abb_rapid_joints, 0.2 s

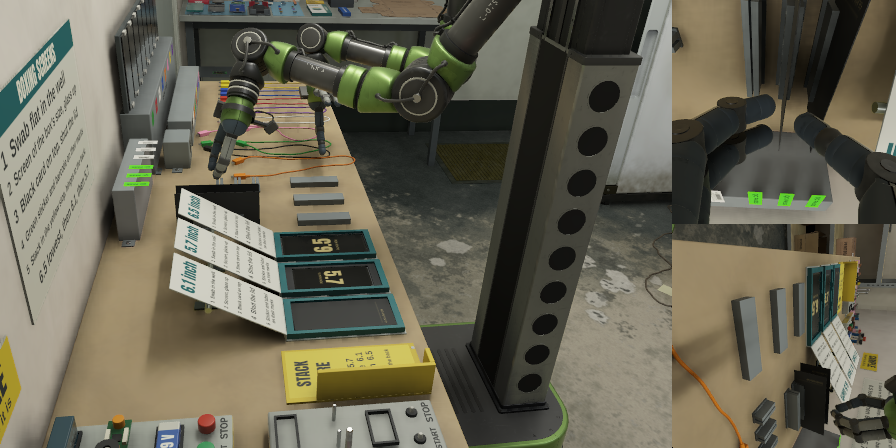R joints 24 -8 106 21 -109 -115, 368 -191 906, -9 89 -45, -5 45 89, 126, tips 0 -86 139, 12 84 140, -12 85 140. L joints -29 24 76 -45 -102 -62, 620 36 915, 34 1 -94, 0 100 1, 13, tips 0 16 145, 12 -14 146, -12 -15 146. Torso joints 692. Base. Camera 590 1213 1463, -15 -85 -50, -99 15 5
T_ROB_R: MoveAbsJ [24.1,-7.8,106.4,21.2,-109.1,-114.6], vmax, fine, tool0;
T_ROB_R: g_MoveTo 126.1;
T_ROB_R: Set_thumb [0.0,-85.6,139.0];
T_ROB_R: Set_index [11.5,84.0,140.3];
T_ROB_R: Set_middle [-11.5,84.6,140.1];
T_ROB_L: MoveAbsJ [-29.2,23.6,76.0,-45.5,-101.9,-62.4], vmax, fine, tool0;
T_ROB_L: g_MoveTo 13.0;
T_ROB_L: Set_thumb [0.0,15.7,145.4];
T_ROB_L: Set_index [11.5,-14.4,146.3];
T_ROB_L: Set_middle [-11.5,-14.5,146.3];
Set_torso [691.9];
Set_base [0.0,0.0,0.0];

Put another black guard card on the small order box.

T_ROB_R: MoveAbsJ [24.1,-7.8,106.4,21.3,-109.1,-114.7], vmax, fine, tool0;
T_ROB_R: Set_thumb [0.0,-85.5,139.5];
T_ROB_R: Set_index [11.5,84.6,140.2];
T_ROB_R: Set_middle [-11.5,85.5,139.8];
T_ROB_L: MoveAbsJ [-29.5,24.3,74.8,-45.9,-101.9,-62.0], vmax, fine, tool0;
T_ROB_L: g_MoveTo 13.1;
T_ROB_L: Set_thumb [0.0,15.7,145.3];
T_ROB_L: Set_index [11.5,-14.5,146.3];
T_ROB_L: Set_middle [-11.5,-13.7,146.3];
